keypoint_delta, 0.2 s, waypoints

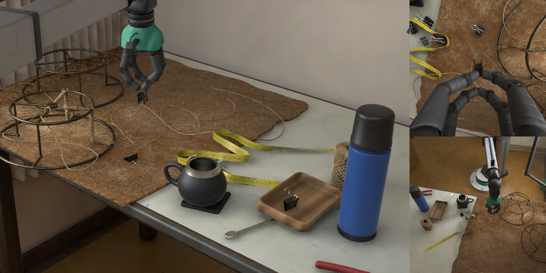R -124 574 1411, 4 100 9, -98 2 21, 2, tips 18 -4 144, 18 14 145, -18 4 146, -18 -5 145. Camera 735, 1 45 89, 100 -3 0

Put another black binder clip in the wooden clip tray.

R546500473496500496505500495t500518490i500467480m500465474r500534475
